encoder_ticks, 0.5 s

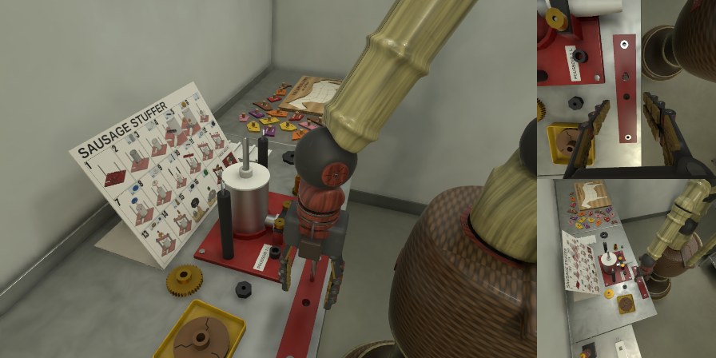R joints -44 -3 46 110 0 28 -62, 317 278 66, -1 -1 -100, -96 -28 1, 67. Torso joints 261. Camera 185 618 560, 45 -68 -58, -83 -56 2
1546,2012,2567,3299,2046,2367,1346,67,261

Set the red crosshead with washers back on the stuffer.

1548,2020,2576,3297,2050,2349,1340,67,261
